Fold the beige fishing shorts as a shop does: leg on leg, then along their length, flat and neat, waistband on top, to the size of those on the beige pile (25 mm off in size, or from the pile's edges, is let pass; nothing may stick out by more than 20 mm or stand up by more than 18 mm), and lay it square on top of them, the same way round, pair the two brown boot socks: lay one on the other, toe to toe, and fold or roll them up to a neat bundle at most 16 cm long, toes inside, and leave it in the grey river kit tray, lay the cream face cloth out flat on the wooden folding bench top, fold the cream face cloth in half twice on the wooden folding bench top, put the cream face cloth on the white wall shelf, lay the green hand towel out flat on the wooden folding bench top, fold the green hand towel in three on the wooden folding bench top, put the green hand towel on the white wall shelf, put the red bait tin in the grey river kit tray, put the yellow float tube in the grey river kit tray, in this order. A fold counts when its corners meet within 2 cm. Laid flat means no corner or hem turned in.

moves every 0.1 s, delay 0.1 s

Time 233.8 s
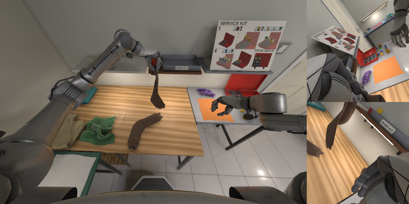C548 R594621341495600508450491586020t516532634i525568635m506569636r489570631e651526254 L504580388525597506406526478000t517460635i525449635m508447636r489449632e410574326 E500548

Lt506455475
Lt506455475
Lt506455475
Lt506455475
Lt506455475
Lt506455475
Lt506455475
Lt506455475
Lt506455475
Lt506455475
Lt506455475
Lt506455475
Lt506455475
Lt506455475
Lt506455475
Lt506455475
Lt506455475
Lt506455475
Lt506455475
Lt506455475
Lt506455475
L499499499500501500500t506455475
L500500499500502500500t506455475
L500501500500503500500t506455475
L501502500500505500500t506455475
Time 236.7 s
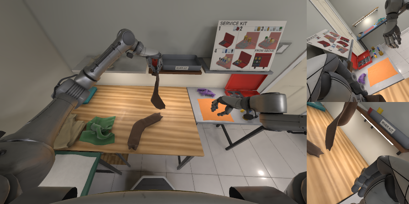C548 R594621341495600508450491586020t516532634i525568635m506569636r489570631e651526254 L506582389524597503404524490000t517460635i525449635m508447636r489449632e414573328 E500548

L501503500500506501500t506455475
L502503500500506500500t506455475
L502504500500507501500t506455475
L502504500500507501500t506455475
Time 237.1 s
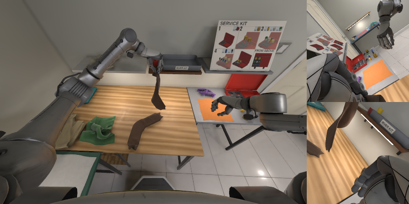C548 R594621341496600508450491586020t516532634i525568635m506569636r489570631e651526254 L507584389524597500403524498000t517460635i525449635m508447636r489449632e417572329 E500548

L502503500500507501500t506455475
L502503500500507501500t506455475
L502503500500507501500t506455475
L501503500500506501500t506455475
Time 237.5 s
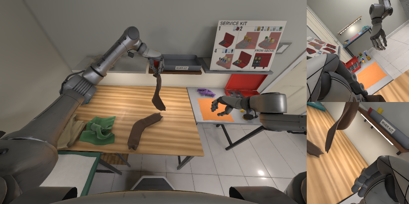C548 R594621341496600508450491586020t516532634i525568635m506569636r489570631e651526254 L508586390522598498403522508000t517460635i525449635m508447636r489449632e421570331 E500548

L501502500501506501500t506455475
L501502499501505501500t506455475
L501501499500503500500t506455475
L499500499500502500500t506455475
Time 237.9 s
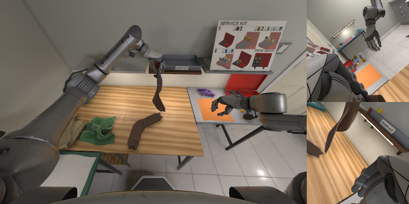C548 R594621340495600508450491586020t516532634i525568635m506569636r489570631e651526253 L509587390520598497403521516000t517460635i525449635m508447636r489449632e425568332 E500548

Lt506455475
L499499499500500500500t506455475
L499499499t506455475
Lt506455475
Lt506455475
Lt506455475
Lt506455475
Lt506455475
